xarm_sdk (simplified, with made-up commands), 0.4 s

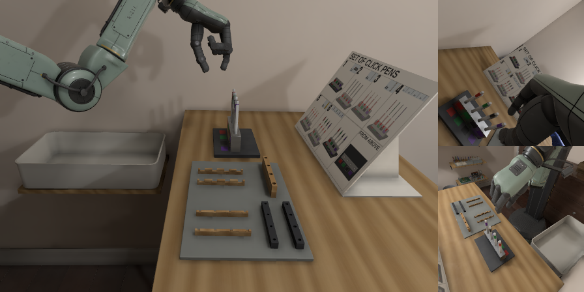R 716 252 1060, 8 -28 -96, 100 2 8, 16, tips 20 31 149, 20 81 150, 8 52 89, -13 48 79. Camera 544 -578 1225, 20 88 -43, 98 -21 3
arm.set_servo_cartesian([716.3, 252.3, 1059.9, 175.0, 16.5, 89.5])
arm.set_gripper_position(120)
arm.move_thumb(19.5, 31.2, 149.0)
arm.move_index(20.1, 80.6, 150.4)
arm.move_middle(8.2, 52.3, 89.5)
arm.move_ring(-13.5, 48.2, 79.4)

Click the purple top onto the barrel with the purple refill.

finish()
